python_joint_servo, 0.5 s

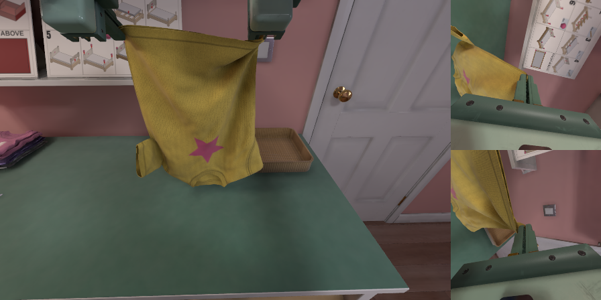R joints 146 21 -96 94 -132 95 -44, 588 -52 460, 85 3 -53, 52 2 85, 3. L joints 129 40 -72 106 104 -116 11, 578 190 459, 85 4 -52, 52 2 85, 3. Torso joints 248. Base. Head 0 36. Camera 193 0 478, 81 0 -58, 0 -100 0
right.servo_j([2.543, 0.359, -1.667, 1.641, -2.311, 1.652, -0.776])
right.gripper.move(0.003)
left.servo_j([2.246, 0.703, -1.265, 1.849, 1.811, -2.024, 0.198])
left.gripper.move(0.003)
torso.move(0.248)
base.move(0.000, 0.000, 0.000)
head.move(-0.001, 0.621)

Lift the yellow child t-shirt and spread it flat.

right.servo_j([2.544, 0.357, -1.667, 1.641, -2.311, 1.653, -0.774])
right.gripper.move(0.001)
left.servo_j([2.246, 0.706, -1.265, 1.851, 1.812, -2.024, 0.197])
left.gripper.move(0.002)
base.move(-0.001, 0.023, 0.002)
head.move(-0.001, 0.624)
